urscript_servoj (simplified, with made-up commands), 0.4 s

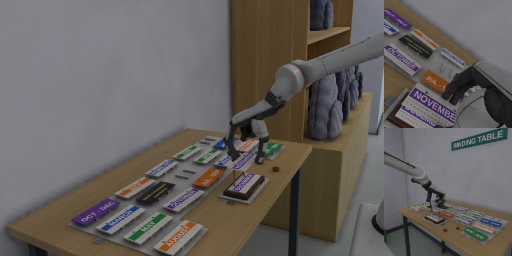R joints 3 -17 131 -3 34 -14, 519 7 103, 0 3 -100, 100 -3 0, 54, tips 22 29 177, 33 104 178, 9 104 178, -14 61 79, -31 59 72. Torso joints 376. Base. Camera 137 1026 542, 47 -83 -30, -88 -48 -5
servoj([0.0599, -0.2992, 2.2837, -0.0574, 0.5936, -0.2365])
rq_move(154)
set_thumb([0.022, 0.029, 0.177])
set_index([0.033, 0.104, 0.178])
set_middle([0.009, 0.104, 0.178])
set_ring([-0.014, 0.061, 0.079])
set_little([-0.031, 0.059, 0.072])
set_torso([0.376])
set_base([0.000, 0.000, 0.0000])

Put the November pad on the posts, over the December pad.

servoj([0.0597, -0.2917, 2.2986, -0.0456, 0.5670, -0.2338])
rq_move(181)
set_thumb([0.022, 0.036, 0.175])
set_index([0.034, 0.101, 0.177])
set_middle([0.009, 0.102, 0.177])
set_little([-0.030, 0.059, 0.073])
set_base([0.000, 0.000, 0.0001])
